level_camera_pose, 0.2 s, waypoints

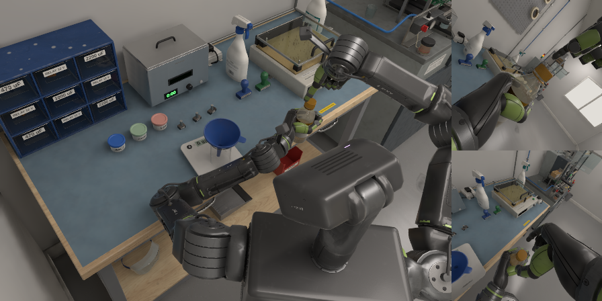R 264 645 774, -28 96 8, 52 8 85, 41, tips 15 8 124, 15 85 125, 6 44 75, -10 41 66, -21 39 59. L 310 769 789, 97 8 24, 23 10 -97, 0, tips 21 -41 118, 21 -51 120, 5 -40 118, -11 -46 118, -27 -63 109. Camera 1004, 4 76 65, 100 -5 0
R566661443472596508552508585041t500500500i500500500m500500500r500500500l500500500 L577692447597508524523510403000t500500500i500500500m500500500r500500500l500500500

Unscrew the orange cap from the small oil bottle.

R566661443478597508565509575042l499500499 L577692449592508539539510408000t503466480i498522488l501501500
